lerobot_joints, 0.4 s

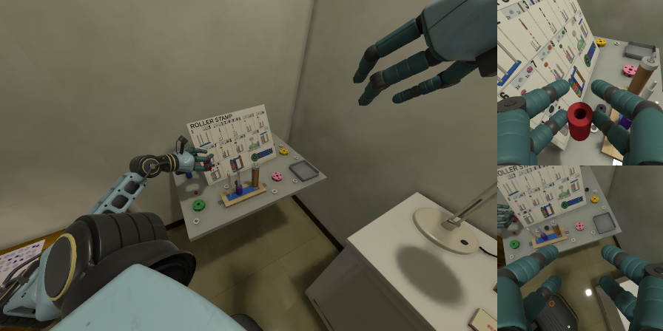R joints 131 19 -80 84 -69 76 -64, 447 75 532, 42 50 -76, 76 -65 0, 42, tips 19 -29 131, 19 29 131, -19 29 131, -19 -28 131. L joints -47 31 58 125 -99 43 -116, 397 515 196, 91 0 -41, 0 -100 0, 20, tips 19 18 131, 19 -18 131, -19 -19 131, -19 19 131. Torso joints 658. Base. Head 40 41. Camera 116 56 606, 57 49 -66, 65 -76 0
{"right_j1.pos": 130.5, "right_j2.pos": 18.8, "right_j3.pos": -80.5, "right_j4.pos": 84.5, "right_j5.pos": -69.2, "right_j6.pos": 76.1, "right_j7.pos": -63.7, "right_grip.pos": 37, "right_thumb_x.pos": 18.6, "right_thumb_y.pos": -29.1, "right_thumb_z.pos": 131.1, "right_index_x.pos": 18.6, "right_index_y.pos": 28.9, "right_index_z.pos": 131.3, "right_middle_x.pos": -18.6, "right_middle_y.pos": 28.9, "right_middle_z.pos": 131.3, "right_ring_x.pos": -18.6, "right_ring_y.pos": -28.5, "right_ring_z.pos": 131.0, "left_j1.pos": -46.7, "left_j2.pos": 31.3, "left_j3.pos": 57.7, "left_j4.pos": 124.6, "left_j5.pos": -98.8, "left_j6.pos": 43.2, "left_j7.pos": -116.5, "left_grip.pos": 18, "left_thumb_x.pos": 18.6, "left_thumb_y.pos": 18.3, "left_thumb_z.pos": 131.2, "left_index_x.pos": 18.6, "left_index_y.pos": -18.3, "left_index_z.pos": 131.0, "left_middle_x.pos": -18.6, "left_middle_y.pos": -19.3, "left_middle_z.pos": 131.1, "left_ring_x.pos": -18.6, "left_ring_y.pos": 19.5, "left_ring_z.pos": 131.0, "t1.pos": 658.1, "forward.pos": 0.0, "left.pos": 0.0, "turn_left.pos": 0.0, "pan.pos": 40.5, "tilt.pos": 41.3}

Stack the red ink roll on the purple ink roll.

{"right_j1.pos": 130.5, "right_j2.pos": 18.8, "right_j3.pos": -80.4, "right_j4.pos": 84.5, "right_j5.pos": -69.2, "right_j6.pos": 76.0, "right_j7.pos": -63.7, "right_grip.pos": 37, "right_thumb_x.pos": 18.6, "right_thumb_y.pos": -29.1, "right_thumb_z.pos": 131.1, "right_index_x.pos": 18.6, "right_index_y.pos": 29.0, "right_index_z.pos": 131.2, "right_middle_x.pos": -18.6, "right_middle_y.pos": 28.0, "right_middle_z.pos": 130.5, "right_ring_x.pos": -18.6, "right_ring_y.pos": -28.8, "right_ring_z.pos": 131.0, "left_j1.pos": -40.7, "left_j2.pos": 43.5, "left_j3.pos": 52.8, "left_j4.pos": 126.2, "left_j5.pos": -91.1, "left_j6.pos": 48.6, "left_j7.pos": -117.2, "left_grip.pos": 19, "left_thumb_x.pos": 18.6, "left_thumb_y.pos": 18.5, "left_thumb_z.pos": 131.2, "left_index_x.pos": 18.6, "left_index_y.pos": -18.9, "left_index_z.pos": 131.5, "left_middle_x.pos": -18.6, "left_middle_y.pos": -14.3, "left_middle_z.pos": 130.1, "left_ring_x.pos": -18.6, "left_ring_y.pos": 14.0, "left_ring_z.pos": 130.0, "t1.pos": 657.9, "forward.pos": 0.0, "left.pos": 0.2, "turn_left.pos": 0.0, "pan.pos": 40.4, "tilt.pos": 41.3}
